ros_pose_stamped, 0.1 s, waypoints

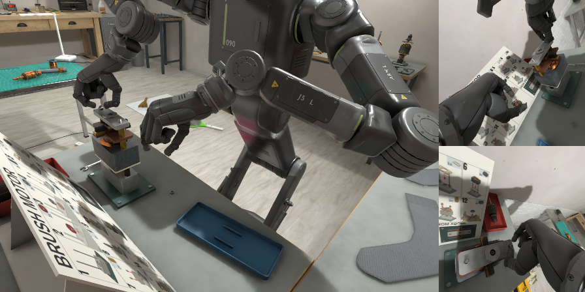R 446 -120 1024, 0 0 -100, 72 -69 0, 8, tips 17 30 107, 18 63 108, 7 43 69, -10 40 60, -21 41 55. L 438 104 1017, 25 -18 -95, -78 55 -31, 15, tips 15 -26 124, 15 -68 125, 7 -44 74, -10 -40 66, -21 -39 60. Base. Camera 694 490 1303, -64 -56 -52, -69 72 6
right_pose: {position: {x: 0.4455, y: -0.1202, z: 1.0244}, orientation: {x: -0.919, y: -0.393, z: 0.002, w: 0.000}}
right_gripper: {position: 0.0079}
right_thumb: {thumb_x: 0.0174, thumb_y: 0.0302, thumb_z: 0.1066}
right_index: {index_x: 0.0177, index_y: 0.0628, index_z: 0.1078}
right_middle: {middle_x: 0.0065, middle_y: 0.0434, middle_z: 0.0689}
right_ring: {ring_x: -0.0095, ring_y: 0.0403, ring_z: 0.0605}
right_little: {little_x: -0.0214, little_y: 0.0408, little_z: 0.0548}
left_pose: {position: {x: 0.4380, y: 0.1040, z: 1.0168}, orientation: {x: -0.453, y: 0.878, z: -0.138, w: 0.073}}
left_gripper: {position: 0.0148}
left_thumb: {thumb_x: 0.0147, thumb_y: -0.0260, thumb_z: 0.1241}
left_index: {index_x: 0.0148, index_y: -0.0678, index_z: 0.1251}
left_middle: {middle_x: 0.0066, middle_y: -0.0437, middle_z: 0.0742}
left_ring: {ring_x: -0.0099, ring_y: -0.0398, ring_z: 0.0663}
left_little: {little_x: -0.0210, little_y: -0.0389, little_z: 0.0599}
base: {forward: 0.0000, left: 0.0000, turn_left: 0.000}

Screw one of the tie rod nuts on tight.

right_pose: {position: {x: 0.4487, y: -0.1199, z: 1.0244}, orientation: {x: -0.668, y: -0.744, z: 0.001, w: -0.001}}
right_gripper: {position: 0.0074}
right_thumb: {thumb_x: 0.0175, thumb_y: 0.0301, thumb_z: 0.1065}
right_index: {index_x: 0.0176, index_y: 0.0623, index_z: 0.1078}
right_middle: {middle_x: 0.0065, middle_y: 0.0438, middle_z: 0.0732}
right_ring: {ring_x: -0.0095, ring_y: 0.0405, ring_z: 0.0637}
right_little: {little_x: -0.0213, little_y: 0.0402, little_z: 0.0583}
left_pose: {position: {x: 0.4385, y: 0.1042, z: 1.0165}, orientation: {x: -0.453, y: 0.878, z: -0.134, w: 0.073}}
left_thumb: {thumb_x: 0.0149, thumb_y: -0.0263, thumb_z: 0.1241}
left_index: {index_x: 0.0152, index_y: -0.0667, index_z: 0.1251}
left_middle: {middle_x: 0.0065, middle_y: -0.0439, middle_z: 0.0744}
left_ring: {ring_x: -0.0100, ring_y: -0.0398, ring_z: 0.0663}
left_little: {little_x: -0.0214, little_y: -0.0394, little_z: 0.0591}
base: {forward: 0.0001, left: 0.0000, turn_left: 0.000}
